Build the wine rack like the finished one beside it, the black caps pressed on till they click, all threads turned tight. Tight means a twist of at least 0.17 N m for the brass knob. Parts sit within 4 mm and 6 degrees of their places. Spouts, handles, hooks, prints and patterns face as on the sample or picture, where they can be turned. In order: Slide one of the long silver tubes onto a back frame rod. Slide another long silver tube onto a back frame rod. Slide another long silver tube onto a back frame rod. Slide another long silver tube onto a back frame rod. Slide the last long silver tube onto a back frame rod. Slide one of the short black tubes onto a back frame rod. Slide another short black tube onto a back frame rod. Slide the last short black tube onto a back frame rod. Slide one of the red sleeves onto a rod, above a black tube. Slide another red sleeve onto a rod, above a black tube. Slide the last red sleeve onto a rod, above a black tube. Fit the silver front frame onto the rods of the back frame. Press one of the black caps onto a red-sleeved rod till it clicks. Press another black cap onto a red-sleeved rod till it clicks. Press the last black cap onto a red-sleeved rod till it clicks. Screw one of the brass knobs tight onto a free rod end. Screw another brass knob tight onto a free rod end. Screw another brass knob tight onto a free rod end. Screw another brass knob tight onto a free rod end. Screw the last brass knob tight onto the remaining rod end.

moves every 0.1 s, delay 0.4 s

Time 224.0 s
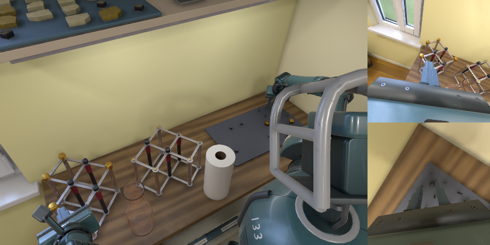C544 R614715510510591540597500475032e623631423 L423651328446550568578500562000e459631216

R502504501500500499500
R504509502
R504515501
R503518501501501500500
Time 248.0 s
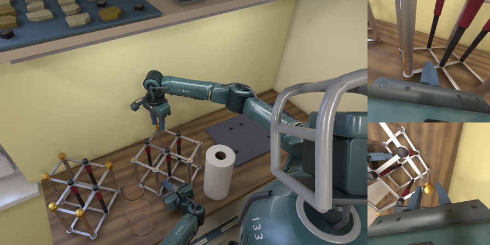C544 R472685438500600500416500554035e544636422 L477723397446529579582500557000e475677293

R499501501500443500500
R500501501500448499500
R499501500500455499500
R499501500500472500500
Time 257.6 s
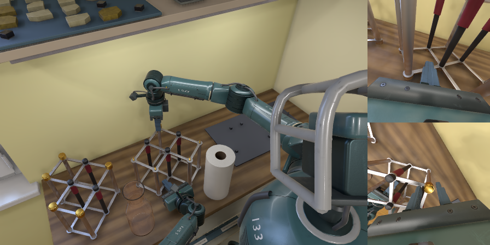C544 R472685438501600500484500599035e544637422 L477723397446529579582500557000e474677293

R500501501500441500500
R499501500500442500500
R499501500500441500500
R499501500500441499500
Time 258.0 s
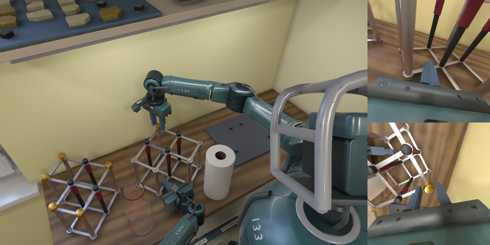C544 R472685438501600500411501545035e544636422 L477723397446529579582500557000e474677293

R500501501500443499500
R500501501500447500500
R499501501500455500500
R499501501500472500500
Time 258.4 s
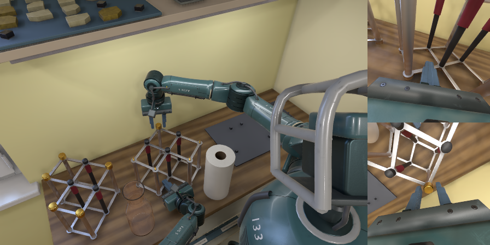C544 R472685438500600500407501464035e545635422 L477723397446529579582500557000e474677293

hold
hold
hold
R500501500500500500482
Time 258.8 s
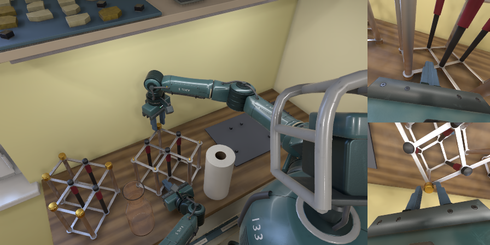C544 R472685438500600500445500417035e545634422 L477723397446529579582500557000e474677293

hold
R499501501
hold
hold
R499501501500500500492
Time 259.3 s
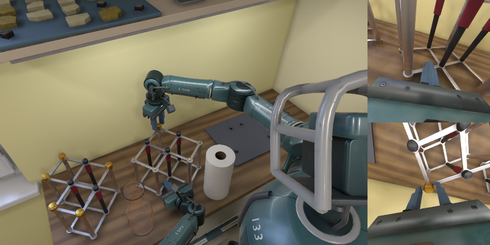C544 R473685438500600500446500416026e545635422 L477723397446529579582500557000e474677293

R499501501500510500500
R499501501500528500500
R499501501500544500500
R499501501500553500500
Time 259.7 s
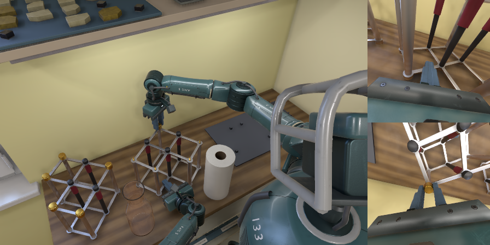C544 R473685438500600500446500416023e545635422 L477723397446529579582500557000e474677293

R499501501500557500500
R499501501500559500500
R499501501500558501500
R499501501500558501500
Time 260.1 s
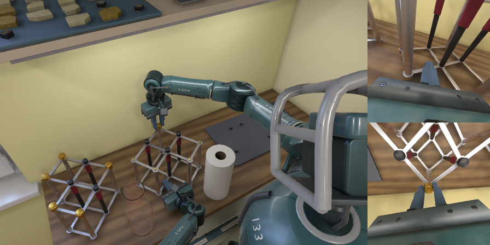C544 R473685438501600500410501455023e545635422 L477723397446529579582500557000e474677293

R499501501500559501500
R499501501500559501500
R499501501500559501500
R499501501500559501500e502505500
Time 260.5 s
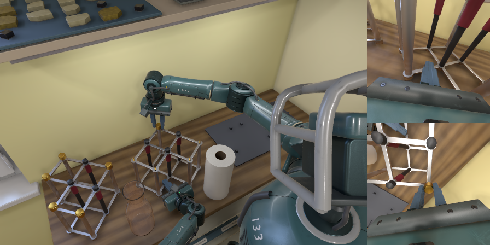C544 R472685438501600501407501536023e544635422 L477723397446529579582500557000e474677293

R499501501500556501500
R499501501500551501500
R499501501500538501500
R499501501500519501500
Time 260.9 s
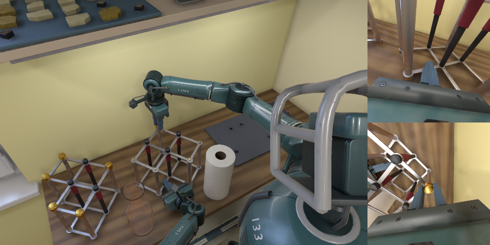C544 R472685438501600500455500589023e544636422 L477723397446529579582500557000e474677293

hold
hold
R499501501500522500500
R499501501500540500500
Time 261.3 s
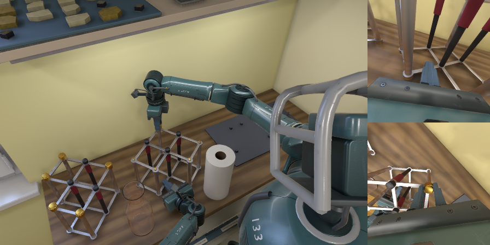C544 R472685438501600500517500598023e544637422 L477723397446529579582500557000e474677293

R499501501500532500500
R499501500500513500500
hold
hold
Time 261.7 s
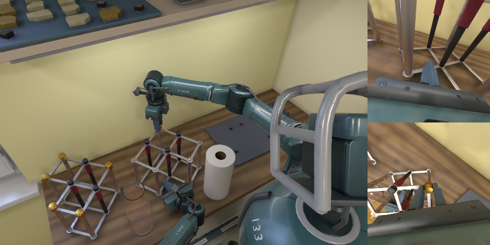C544 R472685438501600500544499590023e544638422 L477723397446529579582500557000e474677293

hold
hold
R499500500
hold
hold
R499500500500500500513
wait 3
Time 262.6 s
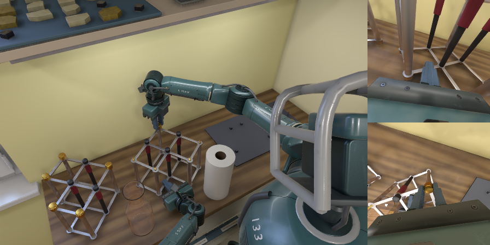C544 R472685438501600500554499584023e544638422 L477723397446529579582500557000e474677293

R500501501500490500500
R500501501500474500500
R500501501500458500500
R499501500500448500500
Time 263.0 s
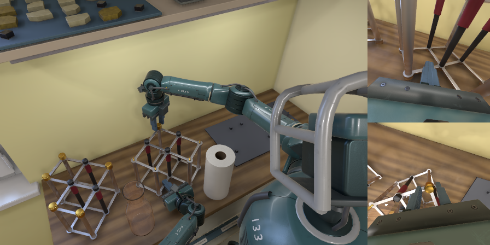C544 R472684438501600500554499584036e544638422 L477723397446529579582500557000e474677293

R499501500500443499500
R499501501500442499500
R499501501500442500500
R500501501500442500500
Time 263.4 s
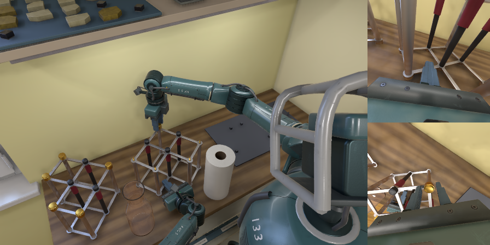C544 R472684438500600500515500599036e544637422 L477723397446529579582500557000e474677293

R500501501500441500500
R499501501500441500500
R499501501500441500500
R500501501501442499500
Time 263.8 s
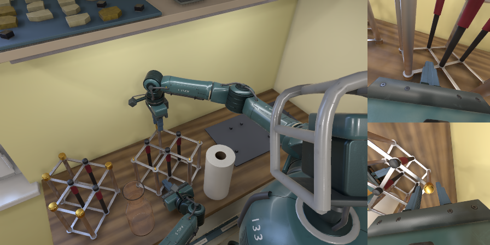C544 R472685438500600500437500578036e544636422 L477723397446529579582500557000e474677293

R500501500501441499500
R500501500500441499500
R499501501500445500500
R499501501500450500500
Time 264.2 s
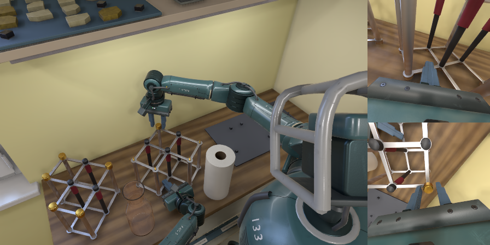C544 R472685438500600500400500505036e544635422 L477723397446529579582500557000e474677293

R499501501500463500500
R499501500500482499500
hold
R500501500500500500500
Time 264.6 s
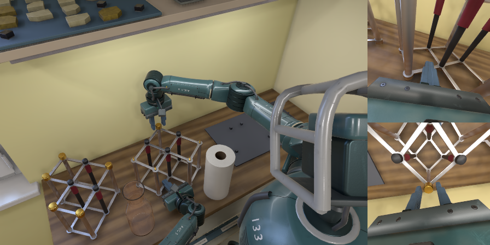C544 R472685438500600500421501438036e545635422 L477723397446529579582500557000e474677293

R500501501
hold
hold
R499501500500500500482
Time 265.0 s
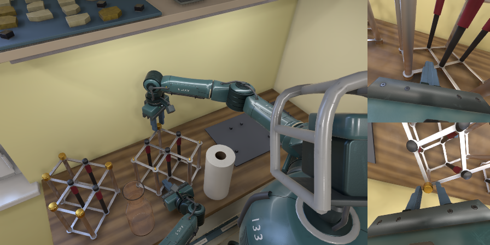C544 R472685438501600500446501416036e544634422 L477723397446529579582500557000e474677293

hold
hold
hold
R499501500
hold
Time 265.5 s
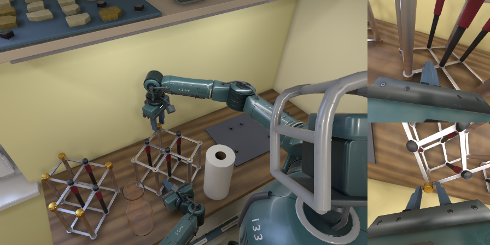C544 R472685438500600501446501416030e545635422 L477723397446529579582500557000e474677293

R499501500499503500492
R499501500499518500500
R499501500499536500500
R499501500499549500500
R499501500499555500500
